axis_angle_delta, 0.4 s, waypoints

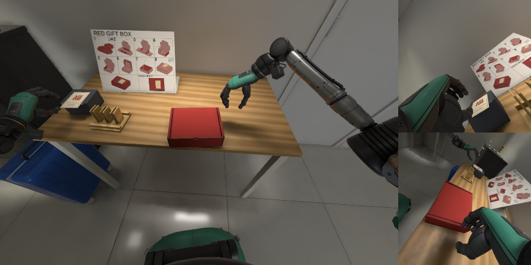R 568 -207 893, -9 -1 -100, 33 94 -4, 36, tips 15 21 124, 21 72 125, 4 73 125, -12 73 122, -27 75 109. L 654 489 888, 79 -7 -61, -60 6 -80, 31, tips 15 -25 124, 21 -70 125, 4 -72 125, -13 -71 121, -28 -73 109. Base. Camera 157 -11 1246, 63 -9 -77, -12 -99 2

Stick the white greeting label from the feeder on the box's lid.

right position: 0.0 0.0 0.0; gripper: 3.7; thumb: 0.0 0.0 0.0; index: 0.0 0.0 0.0; middle: 0.0 0.0 0.0; ring: 0.0 0.0 0.0; little: 0.0 0.0 0.0
left position: 1.8 0.2 -4.4; rotation: -0.08 -1.00 -0.06 10.8; gripper: 2.4; thumb: 0.0 -0.4 0.1; index: 0.0 0.4 0.1; middle: 0.0 0.5 0.1; ring: 0.0 0.5 0.0; little: 0.0 0.5 0.0
base: 0.0 0.0 0.0
